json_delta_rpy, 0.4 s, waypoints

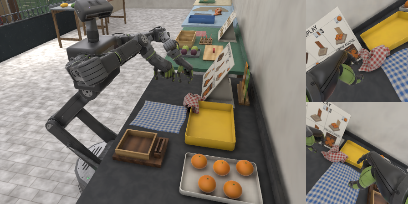R 450 -105 227, 1 18 -98, 100 -1 1, 45, tips 15 6 124, 15 88 126, 7 43 74, -10 40 66, -21 39 60. L 523 107 123, -1 -17 -99, -100 -2 1, 22, tips 15 -20 124, 16 -70 125, 6 -44 73, -10 -40 65, -21 -39 59. Base. Camera 688 -1124 711, -25 83 -51, 96 27 -2

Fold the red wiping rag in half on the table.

{"right": {"position": {"x": 0.0, "y": -0.2, "z": 0.0}, "thumb": {"thumb_x": 0.0, "thumb_y": 0.3, "thumb_z": 0.0}, "index": {"index_x": 0.0, "index_y": 0.1, "index_z": 0.0}, "middle": {"middle_x": 0.0, "middle_y": 0.0, "middle_z": -0.5}, "ring": {"ring_x": 0.0, "ring_y": 0.0, "ring_z": 0.1}, "little": {"little_x": 0.2, "little_y": 0.0, "little_z": -0.7}}, "left": {"position": {"x": 40.7, "y": 1.7, "z": -52.9}, "rotation": {"roll": -0.1, "pitch": 0.0, "yaw": 0.8}, "grip": 0.27, "thumb": {"thumb_x": -0.1, "thumb_y": 1.8, "thumb_z": 0.4}, "index": {"index_x": -0.3, "index_y": -5.3, "index_z": 0.5}, "middle": {"middle_x": 0.3, "middle_y": 0.0, "middle_z": 1.4}, "ring": {"ring_x": 0.0, "ring_y": 0.9, "ring_z": 1.0}, "little": {"little_x": 0.1, "little_y": 0.8, "little_z": 1.0}}, "base": {"forward": 0.0, "left": -0.1, "turn_left": 0.0}}
